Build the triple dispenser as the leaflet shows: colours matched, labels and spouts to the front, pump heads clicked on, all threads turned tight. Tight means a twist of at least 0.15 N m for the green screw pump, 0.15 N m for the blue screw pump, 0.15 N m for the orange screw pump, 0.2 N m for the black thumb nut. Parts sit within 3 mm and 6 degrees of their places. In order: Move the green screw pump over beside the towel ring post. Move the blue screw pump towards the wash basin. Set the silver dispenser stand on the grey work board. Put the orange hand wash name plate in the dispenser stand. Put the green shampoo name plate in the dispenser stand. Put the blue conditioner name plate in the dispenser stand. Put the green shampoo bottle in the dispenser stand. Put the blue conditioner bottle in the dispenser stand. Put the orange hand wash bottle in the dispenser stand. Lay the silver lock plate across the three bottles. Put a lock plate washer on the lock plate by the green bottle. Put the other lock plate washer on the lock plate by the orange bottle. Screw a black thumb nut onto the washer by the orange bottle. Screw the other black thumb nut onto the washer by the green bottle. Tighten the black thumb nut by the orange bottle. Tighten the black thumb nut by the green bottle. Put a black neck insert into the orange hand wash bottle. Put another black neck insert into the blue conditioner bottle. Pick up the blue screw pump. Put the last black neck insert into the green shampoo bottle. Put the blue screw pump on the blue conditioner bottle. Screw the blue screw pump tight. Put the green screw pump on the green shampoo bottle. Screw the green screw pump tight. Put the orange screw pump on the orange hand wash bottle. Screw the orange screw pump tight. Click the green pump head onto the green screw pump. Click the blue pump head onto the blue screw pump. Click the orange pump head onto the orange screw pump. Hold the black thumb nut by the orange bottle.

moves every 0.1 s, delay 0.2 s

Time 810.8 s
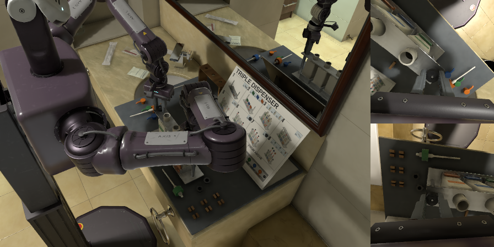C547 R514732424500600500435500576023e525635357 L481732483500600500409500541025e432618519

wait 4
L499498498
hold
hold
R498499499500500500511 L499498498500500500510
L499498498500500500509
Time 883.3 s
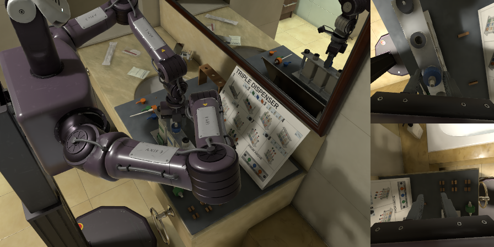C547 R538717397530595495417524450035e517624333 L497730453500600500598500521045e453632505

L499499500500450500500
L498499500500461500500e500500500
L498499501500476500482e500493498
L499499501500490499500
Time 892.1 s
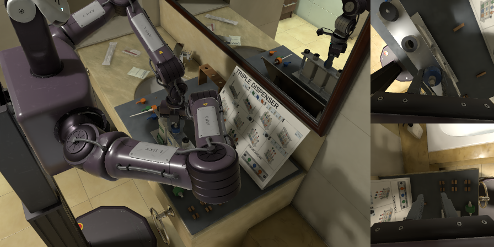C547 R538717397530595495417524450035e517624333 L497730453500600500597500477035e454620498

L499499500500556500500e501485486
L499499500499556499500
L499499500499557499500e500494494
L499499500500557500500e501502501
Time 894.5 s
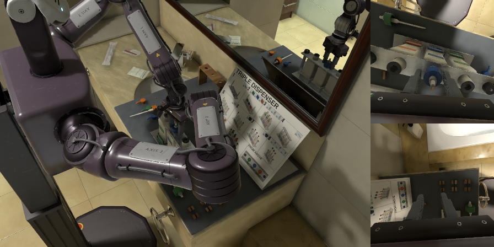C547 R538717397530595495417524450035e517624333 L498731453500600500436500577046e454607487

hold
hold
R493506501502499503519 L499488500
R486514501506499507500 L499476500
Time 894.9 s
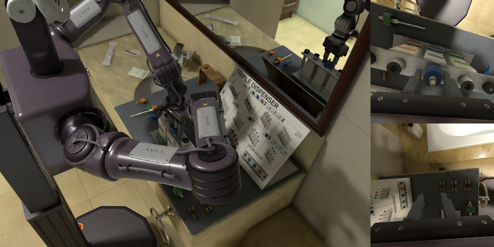C547 R538717397530595495417524450035e517624333 L497731453500600500436500577046e454607487

R476525501512498513500 L498468500
R467535502516496518500 L496467501500499500500
R464541502519496520500e481539462 L492477512502495500500
R462542503521496521500e478537465 L487489525503489499500
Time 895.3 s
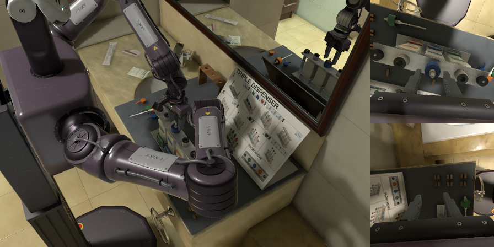C547 R532723398519598505415519450052e515629325 L497722453500600500436500577046e450602488

R462541503521496521500e480530473 L480497541504483498500
R463538504521496520500 L475500552504478497500
R468532503518497517500 L472501556504476496500e472508540
R474526501515498514500e497514498 L472500556505476496500e469521551
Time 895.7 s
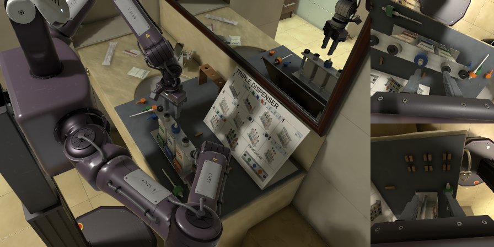C547 R516742398487593534414507449054e506644311 L492715464502600504424498565046e441597494

R481518501511499510500e500512501 L472501555505477496500e464532552
R488511500507499506500 L472502555505477495500e458535546
R495504500 L472501555505476495500e454535539
L472500556505476494500e453528528
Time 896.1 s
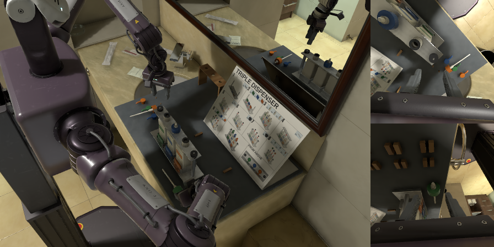C547 R504754399467579552415500447054e504650309 L481716488505599512406501534046e425605515

L472500556505477494500
L472500554505477493500
R499500500 L475500550504478493500e454525511
L478500544503481494500e461526507
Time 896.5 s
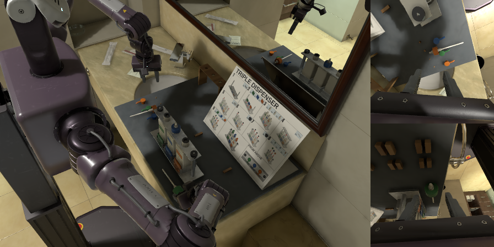C547 R503755399465576554416500446054e504651309 L467716516508597522401510494046e398619529

L484500533503487495500
L490500519502492497500
L495499508
hold
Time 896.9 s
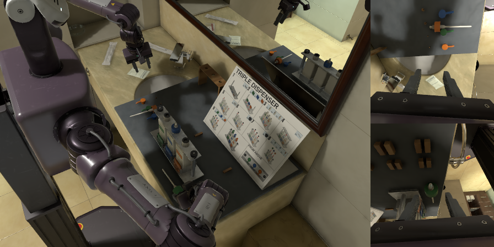C547 R503755400465576554416500446054e505651309 L460717532511596527406519472046e385627531

hold
hold
hold
hold
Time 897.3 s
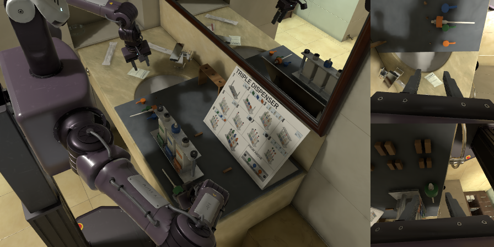C547 R503755399465576554416500446054e505651309 L459716534511595529407520469046e383628531

L500499499
R500500499
hold
hold
hold
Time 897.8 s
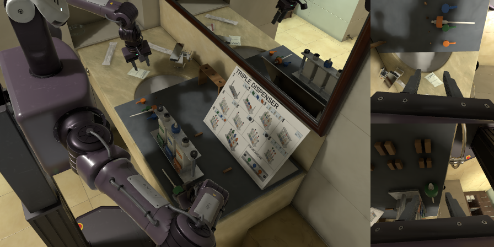C547 R504755399465576554416500446054e505651309 L459716534511595529407520469046e384628531

R496506506
R493513512501501500500
R491517514
R490518514
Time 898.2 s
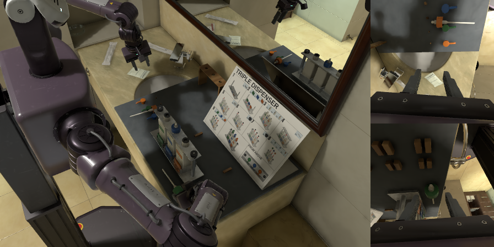C547 R503757401465576555416500446054e506651310 L459716534511595529407520469046e384628531

R492515512
R494511508
R497506504
hold
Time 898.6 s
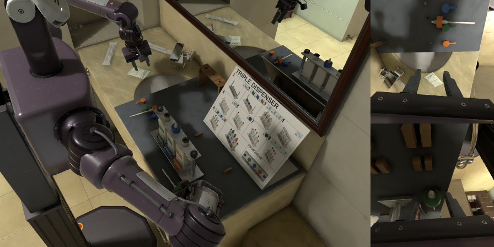C547 R499765407465576555415500447054e510656317 L459716534511595529407520469046e384628531

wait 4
R500499499
hold
hold
hold
R499499500500500500460
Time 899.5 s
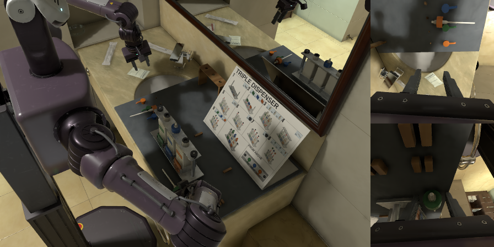C547 R499766408466576555415500447054e511657318 L459716534511595529407520469046e384628531

R499499500500500500460
R499499499500500500460
hold
R499500499500500500460
R500500500500500500490
R499494500500500500490
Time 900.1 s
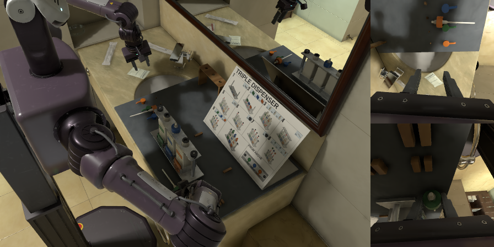C547 R499766407465576555415500447035e511657318 L459716534511595529407520469046e384628531

R499484500500500500490
R500471499
R499458499
R499449500
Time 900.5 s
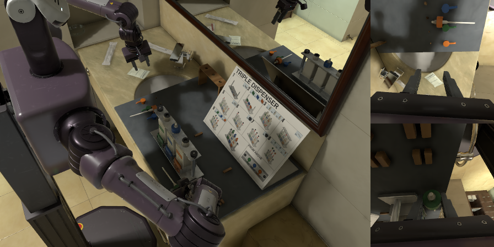C547 R499761408465576555415500447035e510656316 L459716534510595529407519469046e384628531

R499445501500499499500
R498444505501497496500
R497446513503493490500
R495451523505488481500
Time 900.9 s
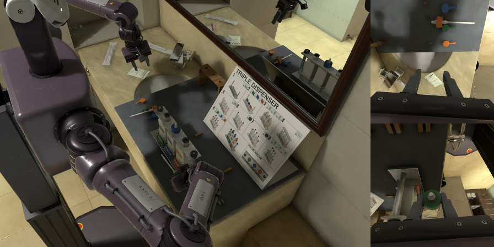C547 R499738408467577555416502446035e503649307 L459716534511595529407520469046e384628531

R494457532506483473500e514488513 Le503499500
R493465539506479467500
R493472543504477463500
R492474544503476462500
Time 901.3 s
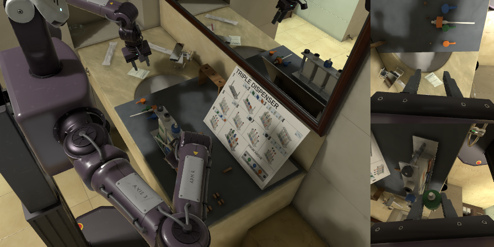C547 R497716422485582555440537429035e506643310 L459716534511595529407520469046e384628531

R492474544501476462500
R493475543498477463500
R492476541496478464500
R492476540494478465500
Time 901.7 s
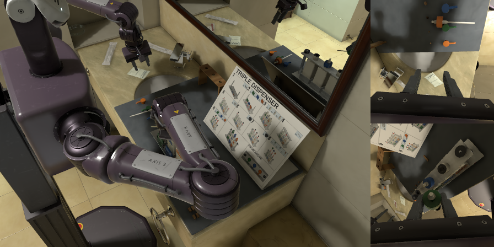C547 R495706439509583555491556418035e519636330 L459716534510595529407519469046e384628531

R492476540492479465500
R492476539491480466500e472456582
R492477536489482468500e456449569
R493481530489484471500e446449554
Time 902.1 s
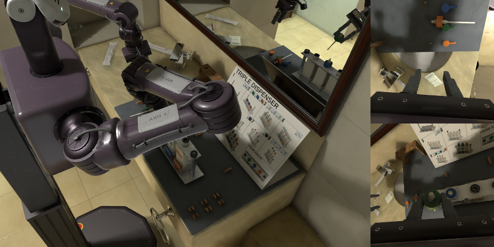C547 R492696458534577554545537419035e521619370 L459717534510595529407519469046e384628531

R494493521492488479500e453467539
R497504513495493487500e472489528
R500512505497497494500e489503518
R501513500
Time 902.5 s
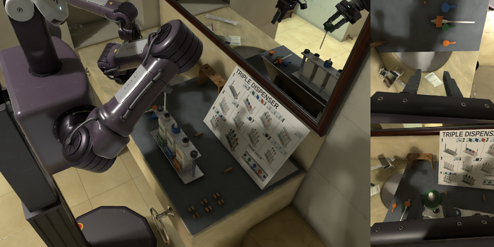C547 R489691471552567552570501429035e498599398 L458716534511595528407520469046e384628531

R500508498
hold
hold
hold
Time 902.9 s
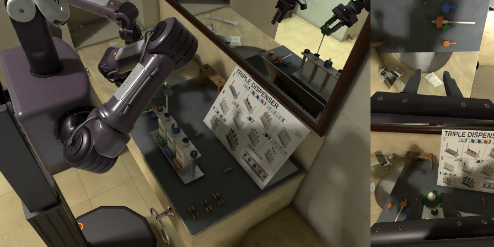C547 R490695471553567552571500429035e497600400 L459716534510595528407519469046e384628531

hold
hold
R500500498
R500500497
